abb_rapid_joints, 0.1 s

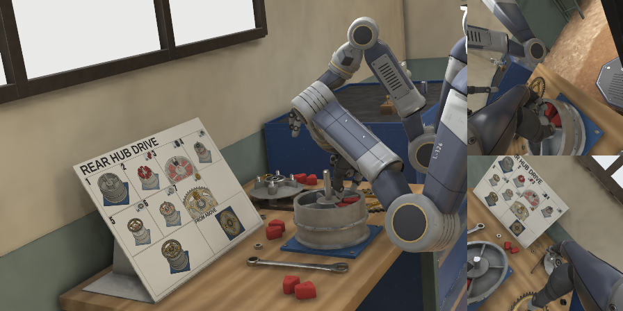R joints 0 30 -4 122 0 -115 4, 453 -181 217, 0 0 -100, 100 0 0, 96, tips 15 -12 123, 21 106 124, 4 106 125, -13 107 122, -28 104 102. L joints 12 31 -42 100 59 -99 -71, 378 -25 123, 20 -12 -97, 48 88 -1, 18, tips 15 -24 124, 15 -70 126, 7 -44 71, -10 -41 64, -22 -40 58. Torso joints 619. Base. Camera 171 1263 544, 32 -92 -24, -95 -29 -12
T_ROB_R: MoveAbsJ [0.5,30.4,-4.0,121.7,-0.2,-115.1,3.5], vmax, fine, tool0;
T_ROB_R: g_MoveTo 96.0;
T_ROB_R: Set_thumb [14.9,-12.0,123.1];
T_ROB_R: Set_index [21.1,105.6,124.2];
T_ROB_R: Set_middle [3.9,106.2,125.3];
T_ROB_R: Set_ring [-12.6,106.7,121.6];
T_ROB_R: Set_little [-28.2,104.3,102.2];
T_ROB_L: MoveAbsJ [11.9,31.0,-42.1,100.1,58.9,-99.3,-71.4], vmax, fine, tool0;
T_ROB_L: g_MoveTo 17.6;
T_ROB_L: Set_thumb [15.3,-24.2,124.0];
T_ROB_L: Set_index [15.1,-69.7,125.6];
T_ROB_L: Set_middle [6.6,-43.8,71.1];
T_ROB_L: Set_ring [-10.0,-41.1,64.1];
T_ROB_L: Set_little [-21.8,-39.9,58.1];
Set_torso [619.3];
Set_base [0.0,0.0,0.0];

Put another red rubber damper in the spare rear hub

T_ROB_L: MoveAbsJ [9.9,28.5,-42.3,102.6,52.0,-96.0,-58.9], vmax, fine, tool0;
T_ROB_L: g_MoveTo 17.3;
T_ROB_L: Set_thumb [15.5,-24.3,124.0];
T_ROB_L: Set_index [15.0,-68.9,125.5];
T_ROB_L: Set_middle [6.6,-43.8,73.1];
T_ROB_L: Set_ring [-10.0,-41.2,64.9];
T_ROB_L: Set_little [-21.5,-39.9,58.2];
